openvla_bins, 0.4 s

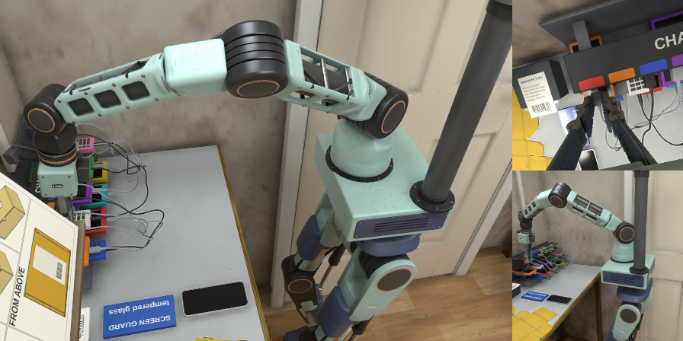R -382 109 961, -16 75 64, -21 -66 72, 16. Base. Camera 929, 3 -74 -67

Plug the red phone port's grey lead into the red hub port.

121 129 127 128 126 130 0 128 128 128
